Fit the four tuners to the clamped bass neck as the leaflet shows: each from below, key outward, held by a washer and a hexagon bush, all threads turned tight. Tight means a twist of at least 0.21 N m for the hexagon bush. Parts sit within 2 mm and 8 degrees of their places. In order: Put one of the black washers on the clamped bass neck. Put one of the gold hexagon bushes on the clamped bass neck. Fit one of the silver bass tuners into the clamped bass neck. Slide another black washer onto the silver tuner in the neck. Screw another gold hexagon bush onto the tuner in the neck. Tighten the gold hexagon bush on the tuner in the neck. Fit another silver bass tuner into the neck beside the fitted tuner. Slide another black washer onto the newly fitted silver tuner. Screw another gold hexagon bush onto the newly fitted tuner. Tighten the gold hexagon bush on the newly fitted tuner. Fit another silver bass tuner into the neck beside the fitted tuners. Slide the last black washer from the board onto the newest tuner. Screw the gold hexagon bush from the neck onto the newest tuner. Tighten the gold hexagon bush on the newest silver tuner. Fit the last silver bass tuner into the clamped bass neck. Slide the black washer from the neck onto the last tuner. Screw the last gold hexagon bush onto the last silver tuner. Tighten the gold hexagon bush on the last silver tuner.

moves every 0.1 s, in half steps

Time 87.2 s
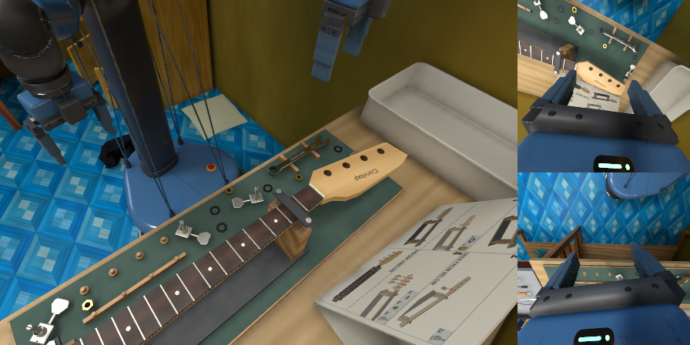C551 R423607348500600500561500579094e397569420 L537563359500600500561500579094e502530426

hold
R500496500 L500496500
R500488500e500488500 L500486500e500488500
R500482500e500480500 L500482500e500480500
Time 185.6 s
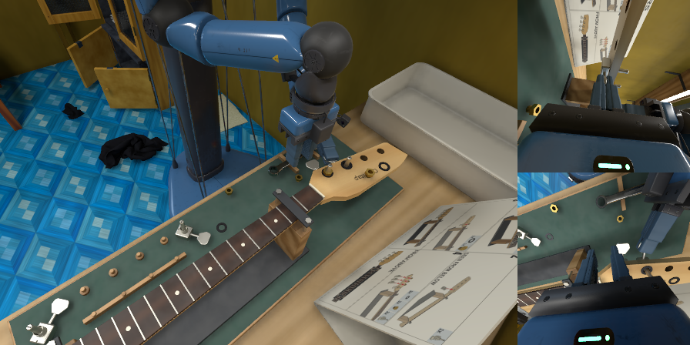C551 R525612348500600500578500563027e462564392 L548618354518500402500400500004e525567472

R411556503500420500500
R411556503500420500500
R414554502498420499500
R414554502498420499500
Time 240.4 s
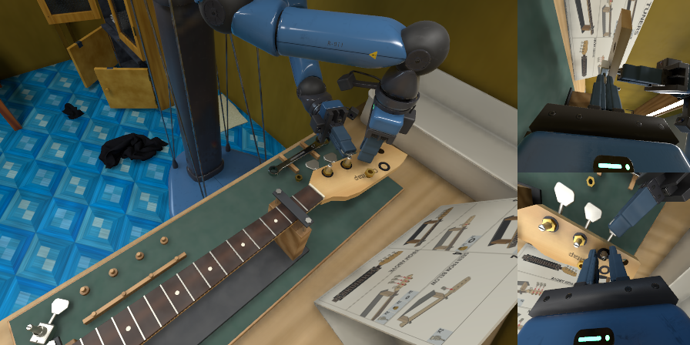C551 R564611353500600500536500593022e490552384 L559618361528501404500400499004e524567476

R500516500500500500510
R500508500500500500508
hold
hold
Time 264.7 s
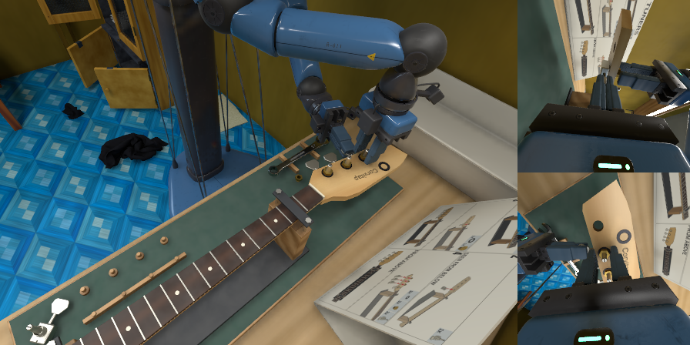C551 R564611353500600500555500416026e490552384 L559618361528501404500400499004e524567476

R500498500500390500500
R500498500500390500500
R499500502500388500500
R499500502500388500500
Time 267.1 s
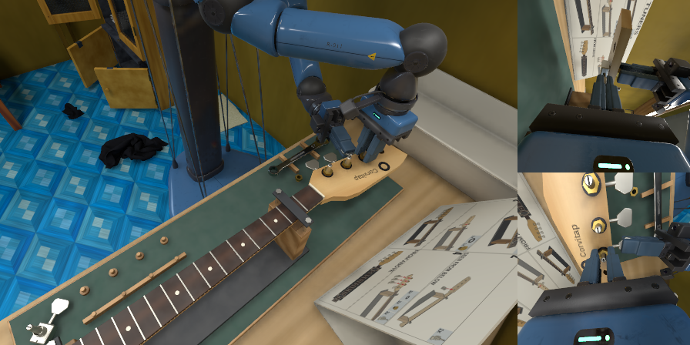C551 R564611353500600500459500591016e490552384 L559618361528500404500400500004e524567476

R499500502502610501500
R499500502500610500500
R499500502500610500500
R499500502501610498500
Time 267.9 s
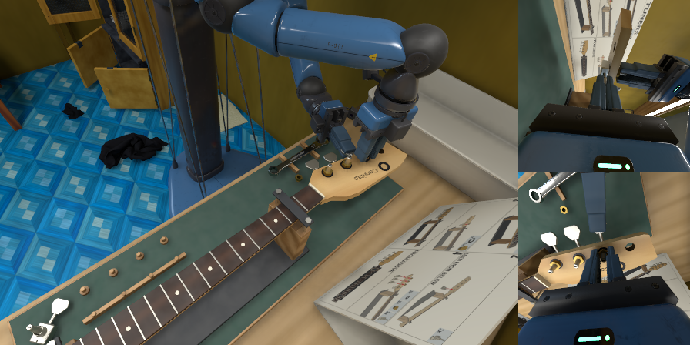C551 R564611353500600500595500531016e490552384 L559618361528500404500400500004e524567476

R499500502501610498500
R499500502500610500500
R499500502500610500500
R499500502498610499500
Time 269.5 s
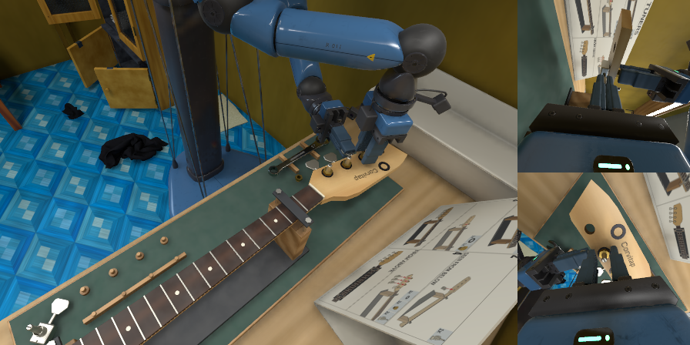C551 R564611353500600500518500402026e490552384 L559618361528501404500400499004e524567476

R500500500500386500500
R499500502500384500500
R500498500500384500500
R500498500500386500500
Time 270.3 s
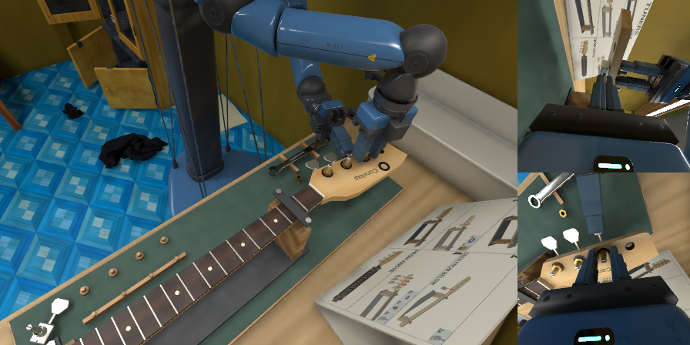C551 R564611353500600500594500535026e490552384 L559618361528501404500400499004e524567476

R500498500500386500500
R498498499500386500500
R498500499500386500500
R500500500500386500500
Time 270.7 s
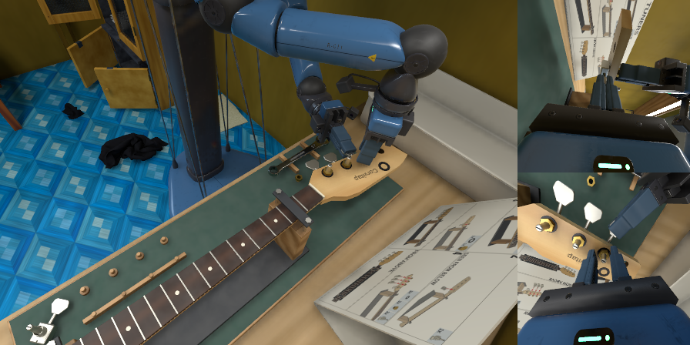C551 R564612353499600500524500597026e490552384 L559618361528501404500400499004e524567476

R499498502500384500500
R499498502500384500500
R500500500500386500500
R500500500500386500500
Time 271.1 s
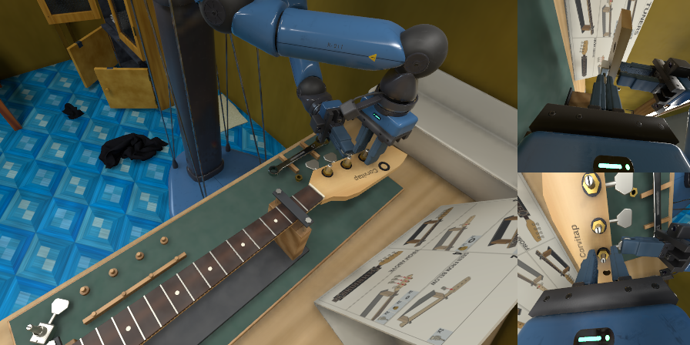C551 R564611353499600500440500580026e490552384 L559618361528501404500400499004e524567476

R500498500500386500500
R499498502500386500500
R500500500501384498500
R500500500501384498500
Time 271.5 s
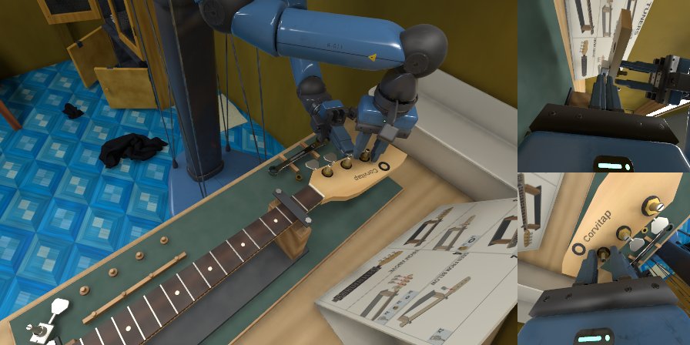C551 R564611353500600500401500517026e490552384 L559618361528501404500400499004e524567476

R500498500498394499474
R499498502498434499500
R499500502500476500500
hold
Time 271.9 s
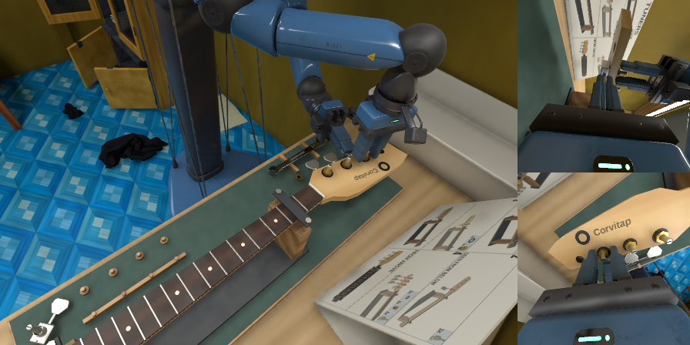C551 R564611353500600500406500466021e490552384 L559618361528501404500400499004e524567476

hold
hold
R500500500500508500500
R500500500500546500500
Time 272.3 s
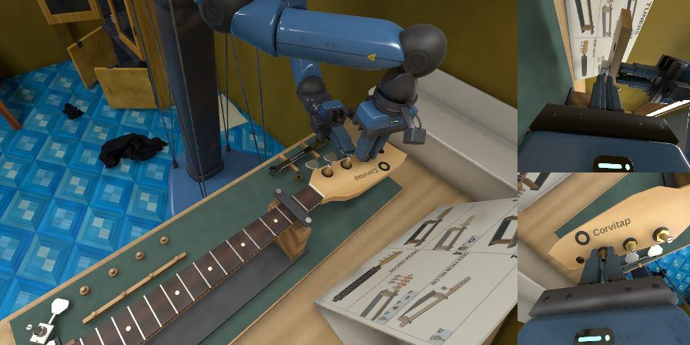C551 R564611353500600500405500468016e490552384 L559618361528501404500400499004e524567476

R500500500500586500500
R500500500500604500500
R498500499500608500500
R498500499500608500500
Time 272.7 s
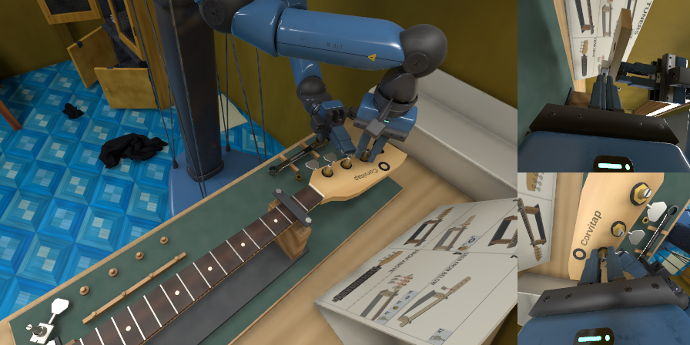C551 R564611353500600500412500548016e490552384 L559618361527501404500400499004e524567476

R498500499500608500500
R499500502500608500500
R497500501500610500500
R497500501500608500500
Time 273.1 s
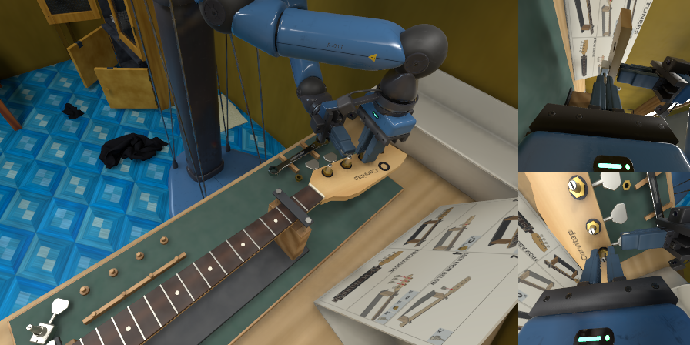C551 R564611353500600500476500597016e490552384 L559618361527500404500400500004e524567476

R497500501500608500500
R499500502500608500500
R498500503500608500500
R498500503500608500500
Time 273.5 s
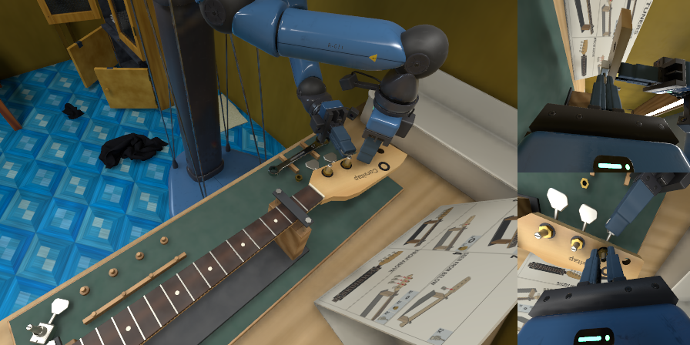C551 R564611353499600500555500584016e490551384 L559618361527500404500400500004e524567476

R498500503500608500500
R498500503501608498500
R498500503501608498500
R498500503500608500500
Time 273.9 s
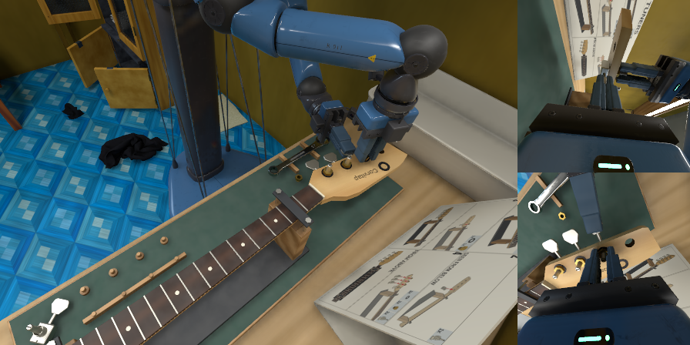C551 R564611353500600500599500517016e490552384 L559618361527500404500400500004e524567476

R499500504500608500500
R499500504500610500500
R499500504500610500500
R501500503500608500500
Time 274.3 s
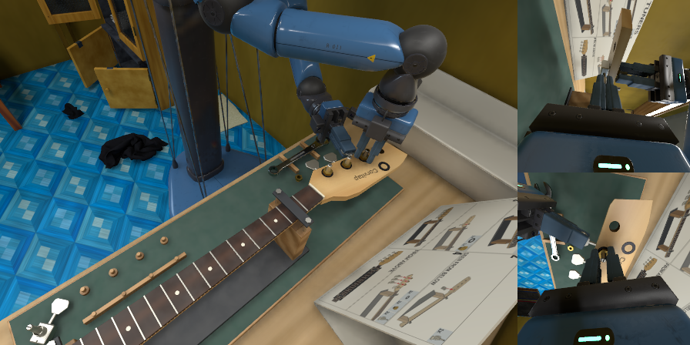C551 R563612353500600500586500448016e490552384 L559618361527500404500400500004e524567476

R501500503500610500500
R501500503500610500500
R501500503500604500500
R501500503500566500500
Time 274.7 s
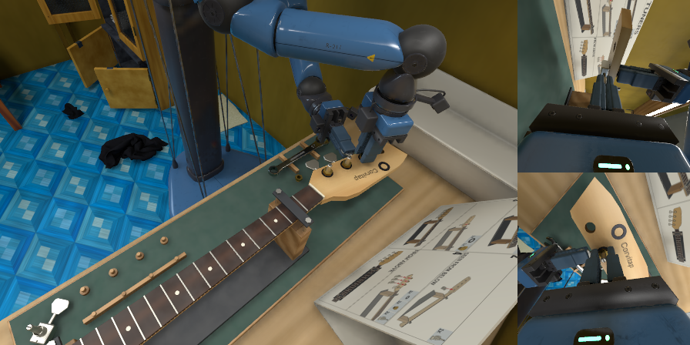C551 R563612353500600500518500402016e490552384 L559618361527500404500400500004e524567476

hold
R502500501500506500500
hold
R502500501500504500512 L502498501500498500516
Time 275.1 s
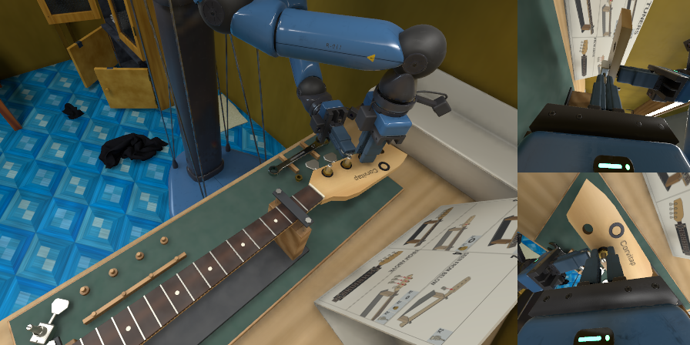C551 R563612353500600500513500401016e490552384 L559618361527501404500400500004e524567476

hold
hold
hold
hold
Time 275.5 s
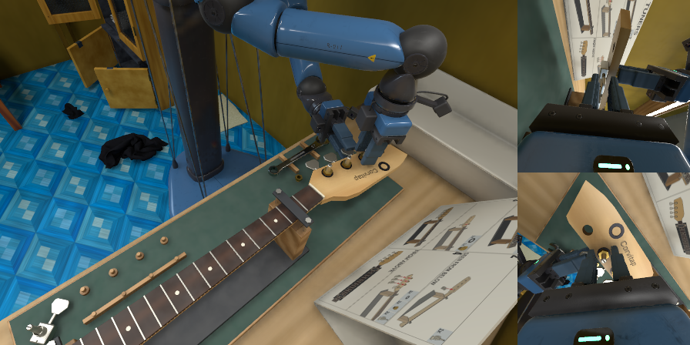C551 R564612353500600500512500401028e490552384 L560618361528500404500400500020e524567476

L499500502500500500500
R500496500 L498500503
R500478500 L495500518
R499462502500500500512 L491500535
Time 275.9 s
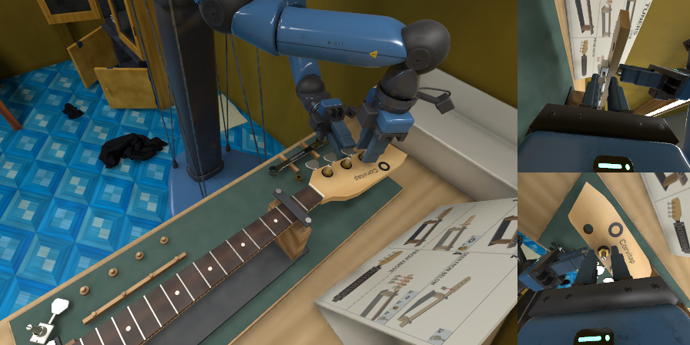C551 R564608353500600500512500401028e490552384 L559618363528500404500400500020e523567478

R492458497498498499500 L486500549
R483466493500496500500 L487498559498498499500
R466478482500492500500 L494494570498494499500
R449490473500488500500 L503492574500490500500
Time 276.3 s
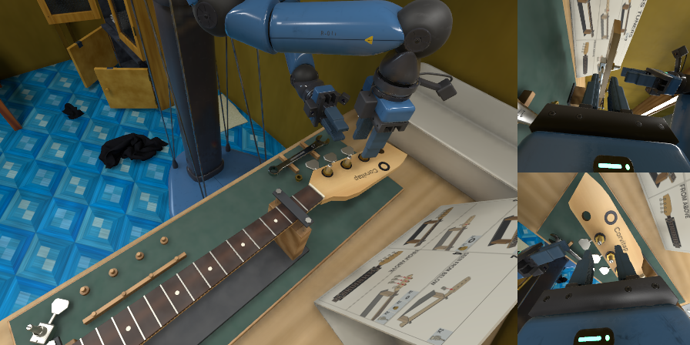C551 R558602350501600500517499401040e487553384 L557617377531500405500400500020e519566489

R429494459500484500500 L509492576500490500500
R413494451500480500500 L510492572500490500500
R404494445502476501500 L508492556500490500500
R403494444501476503500 L505494535
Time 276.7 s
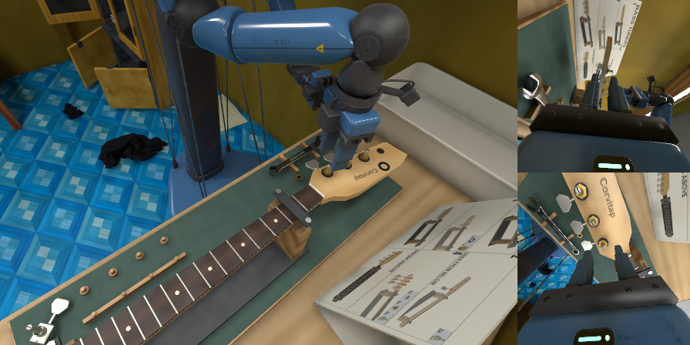C551 R542601341501600500530500405040e476559383 L559616390537501407500400499020e514563500

R403498444499478502500 L503496517498496499500
R404502445499478502500 L504500505
R404506445500476500500
R404510445500476500500
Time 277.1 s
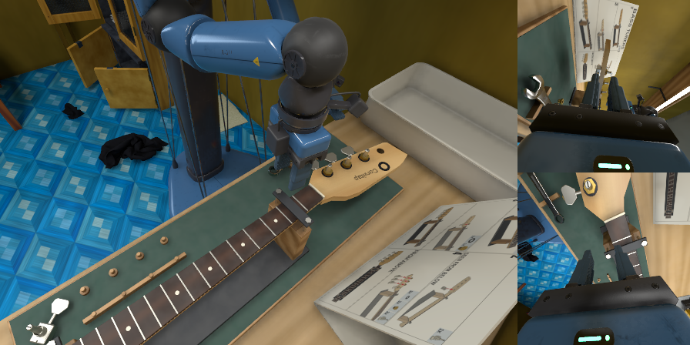C551 R518601328501600500548500412040e465562383 L560616392538500408500400500020e513563501

R403516447499478502500
R403520447499478502500
R406524446499478502500
R406526446499478502500
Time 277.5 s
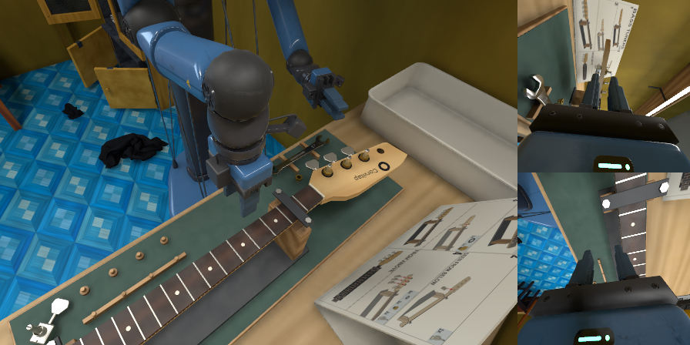C551 R499605318501600500561500421040e457564383 L560616392538500408500400500020e513563501

R406526446499478502500
R407526445499478502500
R406528446499478502500
R406526446499478502500
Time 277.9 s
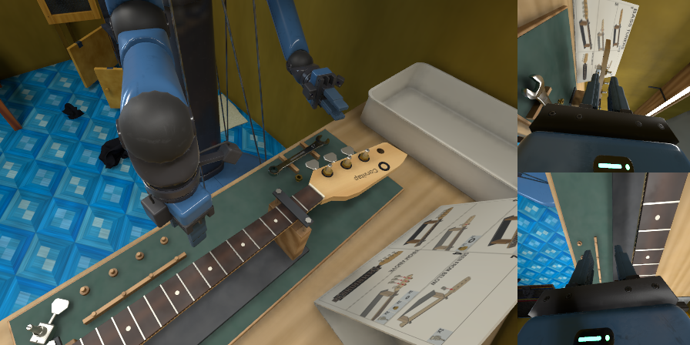C551 R476612305500600501575500434040e452564381 L560616392538500408500400500020e513563501

R406526446499478502500
R407526445500478500500
R407526445500478500500
R407526445497476501500
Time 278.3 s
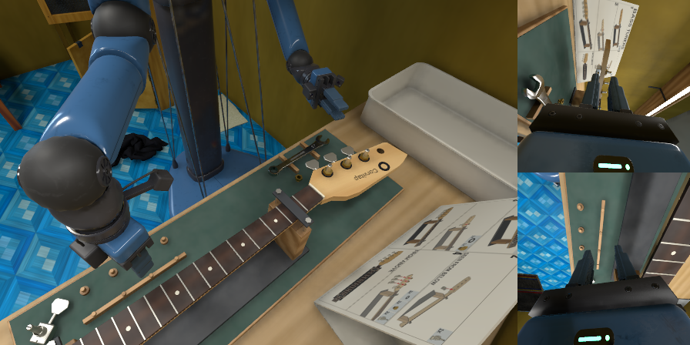C551 R455618293501600501585500447040e447562373 L560616392538500408500400500020e513563501

R406526446497478501500
R406524446499478502500
R407524445499478502500
R407526445499478502500
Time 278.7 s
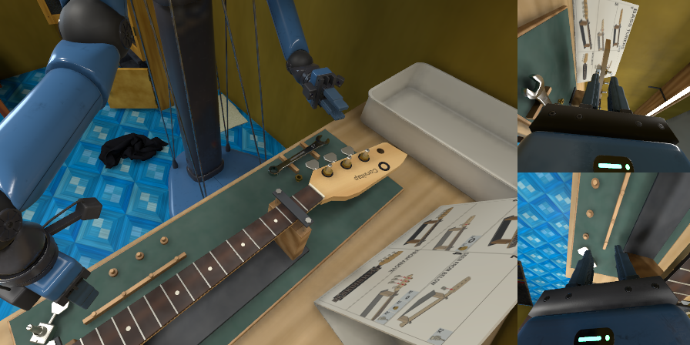C551 R437623283501600501592499461040e441557362 L560616392538500408500400500020e513563501

R412524448499480502500
R422520455499482502500
R443514466499486502500
R464508478499490502500
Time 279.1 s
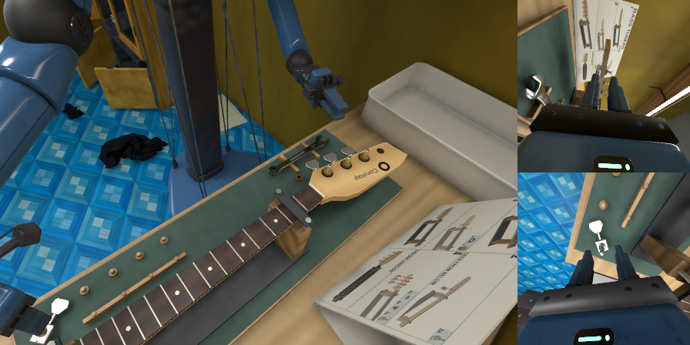C551 R419628274500600501597500474040e434548350 L559616392538500408500400500020e513563501

R483502489
hold
hold
hold
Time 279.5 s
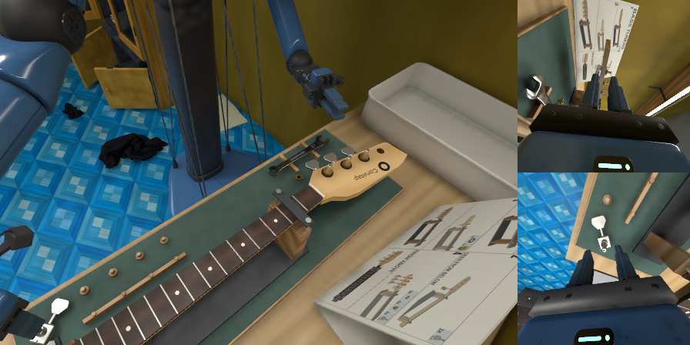C551 R418628273500600500597500476040e433546347 L560616392538500408500400500020e513563501

hold
hold
hold
hold
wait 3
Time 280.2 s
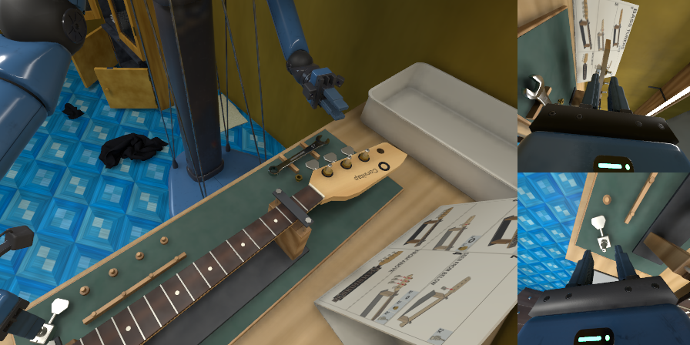C551 R418628273500600500597500475040e433547348 L560616392538500408500400500020e513563501

R500500500494500501500
R502500501489500502500
R501502506486500503500
R501500506483500503500
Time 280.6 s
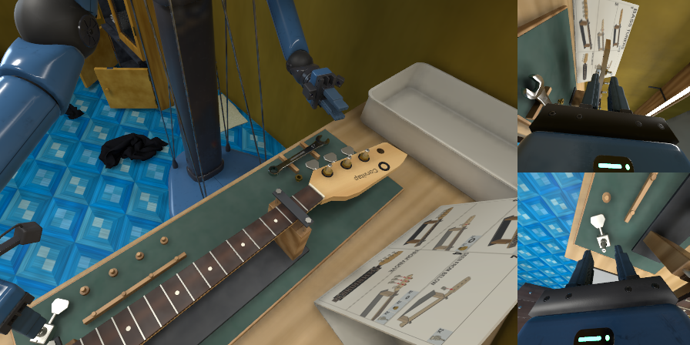C551 R418629273498600492597500475040e434551353 L560616392538500408500400500020e513563501

R502500504486500503500
R502500501491500503500
R500500500494500501500
hold
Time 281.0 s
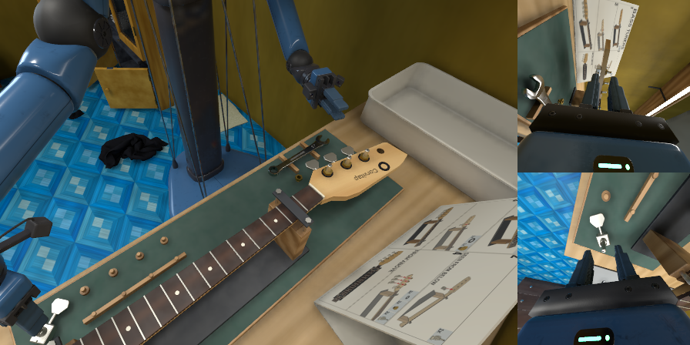C551 R418629273497599486597500475040e435554359 L560616392538500408500400500020e513563501

hold
hold
hold
hold
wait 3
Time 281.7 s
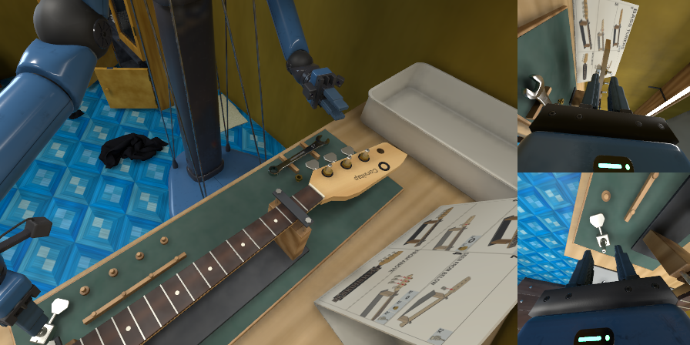C551 R418629273497599486597500475040e435554359 L560616392538500408500400500020e513563501

R499512497500500500490
R499526494
R499534494
R499534494
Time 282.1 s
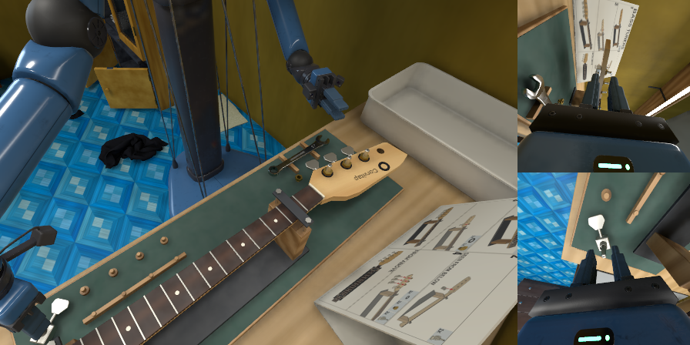C551 R418635272497599486597500476030e435553356 L560616392538500408500400500020e513563501

R498526496
R499518497
R500508500
R500502500
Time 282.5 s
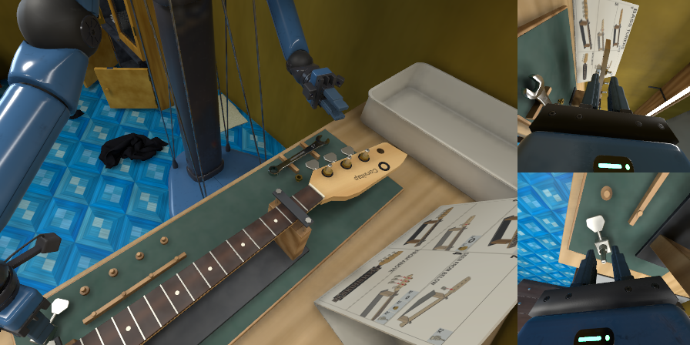C551 R418638272497599486597500476030e434551354 L560616392538500408500400500020e513563501

R500500500500500500470
hold
hold
hold
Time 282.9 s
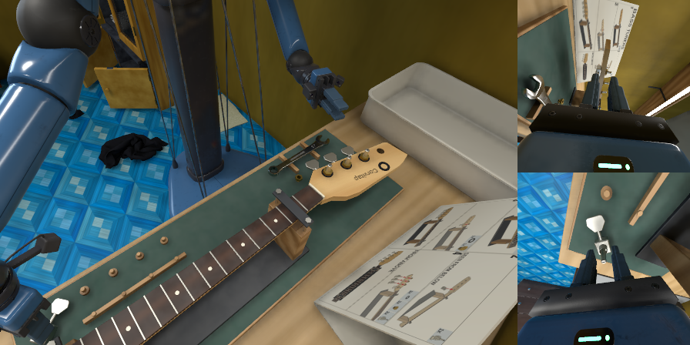C551 R418638272497599486597500476022e434551353 L560616392538500408500400500020e513563501

hold
hold
hold
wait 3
R499480504
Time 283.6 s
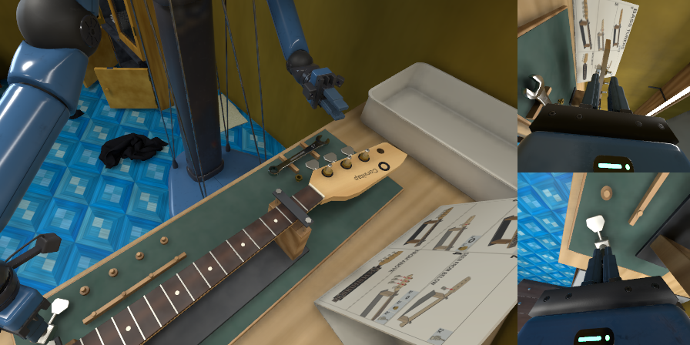C551 R418638272497599486597500476007e434551353 L560616392538500408500400500020e513563501

R502462508
R511460512
R521464519500498500500
R539472528500494500500
